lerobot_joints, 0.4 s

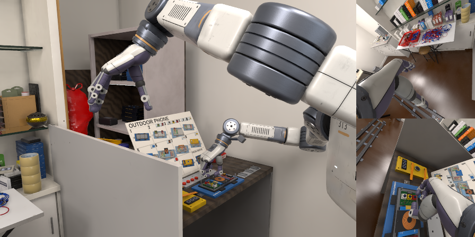R joints -42 55 49 105 89 -68 -37, 350 -532 863, -2 4 -100, 92 39 0, 10, tips 17 29 107, 18 64 108, 6 44 74, -10 40 66, -22 39 60. L joints 116 -2 -85 60 -102 89 -118, 618 -93 1225, 0 0 -100, -100 0 0, 96, tips 15 12 123, 21 -106 124, 4 -106 125, -13 -107 122, -28 -104 102. Torso joints 673. Base. Camera 498 531 1311, -1 -98 -18, -100 1 -1
{"right_j1.pos": -42.4, "right_j2.pos": 54.7, "right_j3.pos": 48.5, "right_j4.pos": 105.3, "right_j5.pos": 89.0, "right_j6.pos": -67.9, "right_j7.pos": -37.1, "right_grip.pos": 11, "right_thumb_x.pos": 17.3, "right_thumb_y.pos": 28.7, "right_thumb_z.pos": 106.8, "right_index_x.pos": 17.9, "right_index_y.pos": 64.5, "right_index_z.pos": 107.8, "right_middle_x.pos": 6.1, "right_middle_y.pos": 43.7, "right_middle_z.pos": 74.1, "right_ring_x.pos": -9.8, "right_ring_y.pos": 40.3, "right_ring_z.pos": 65.9, "right_little_x.pos": -21.6, "right_little_y.pos": 39.2, "right_little_z.pos": 59.6, "left_j1.pos": 116.2, "left_j2.pos": -1.9, "left_j3.pos": -84.9, "left_j4.pos": 60.1, "left_j5.pos": -102.1, "left_j6.pos": 89.3, "left_j7.pos": -118.4, "left_grip.pos": 100, "left_thumb_x.pos": 15.0, "left_thumb_y.pos": 12.0, "left_thumb_z.pos": 123.1, "left_index_x.pos": 21.1, "left_index_y.pos": -105.6, "left_index_z.pos": 124.2, "left_middle_x.pos": 4.0, "left_middle_y.pos": -106.2, "left_middle_z.pos": 125.3, "left_ring_x.pos": -12.6, "left_ring_y.pos": -106.9, "left_ring_z.pos": 121.5, "left_little_x.pos": -28.2, "left_little_y.pos": -104.4, "left_little_z.pos": 102.2, "t1.pos": 673.1, "forward.pos": 0.0, "left.pos": 0.0, "turn_left.pos": 0.0}

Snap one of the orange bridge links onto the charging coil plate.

{"right_j1.pos": -40.0, "right_j2.pos": 55.0, "right_j3.pos": 42.0, "right_j4.pos": 115.2, "right_j5.pos": 68.5, "right_j6.pos": -60.6, "right_j7.pos": 1.6, "right_grip.pos": 9, "right_thumb_x.pos": 17.3, "right_thumb_y.pos": 29.8, "right_thumb_z.pos": 106.8, "right_index_x.pos": 17.9, "right_index_y.pos": 63.5, "right_index_z.pos": 107.8, "right_middle_x.pos": 6.1, "right_middle_y.pos": 43.7, "right_middle_z.pos": 75.1, "right_ring_x.pos": -9.8, "right_ring_y.pos": 40.4, "right_ring_z.pos": 66.8, "right_little_x.pos": -20.6, "right_little_y.pos": 39.3, "right_little_z.pos": 59.6, "left_j1.pos": 116.2, "left_j2.pos": -1.9, "left_j3.pos": -84.9, "left_j4.pos": 60.2, "left_j5.pos": -102.1, "left_j6.pos": 89.3, "left_j7.pos": -118.3, "left_grip.pos": 100, "left_thumb_x.pos": 15.0, "left_thumb_y.pos": 12.0, "left_thumb_z.pos": 123.1, "left_index_x.pos": 21.1, "left_index_y.pos": -105.6, "left_index_z.pos": 124.2, "left_middle_x.pos": 4.0, "left_middle_y.pos": -106.2, "left_middle_z.pos": 125.3, "left_ring_x.pos": -12.6, "left_ring_y.pos": -106.9, "left_ring_z.pos": 121.5, "left_little_x.pos": -28.2, "left_little_y.pos": -104.4, "left_little_z.pos": 102.2, "t1.pos": 673.1, "forward.pos": 0.1, "left.pos": 0.2, "turn_left.pos": 0.0}
